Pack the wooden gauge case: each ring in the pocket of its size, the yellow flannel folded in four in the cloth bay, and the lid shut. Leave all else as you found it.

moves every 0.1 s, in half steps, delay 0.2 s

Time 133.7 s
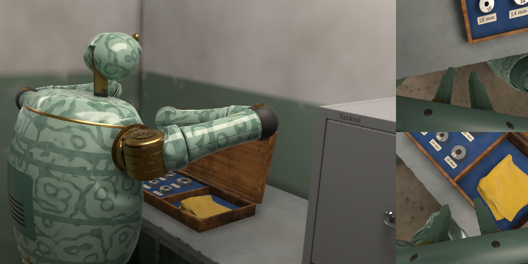C513 R484620607497587550599495513039e547562542 L424621679500600500524500403024e354577665

hold
hold
R512490512503498495500
R526478528504494489500
R541464545507488482500
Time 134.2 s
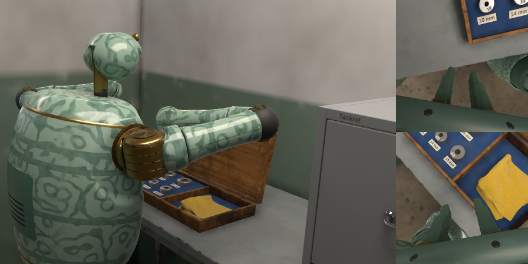C513 R484620607497587550599495513039e547562542 L424621679500600500524500403024e354577666

R552454559510484478497
R561448566512484475500
R564446569513484473500
R564446571513482471500
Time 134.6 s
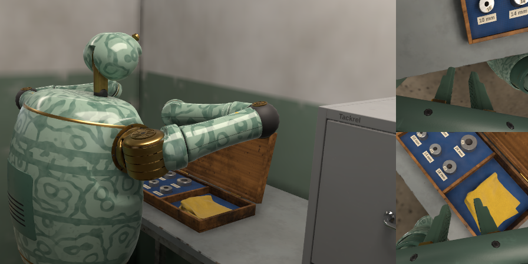C513 R492613617503584554596483521036e547560541 L424621679500600500524500403024e354577666

R562444572513482471497
R562444572513484473500
R562444572513484473500
R562444572513482473500
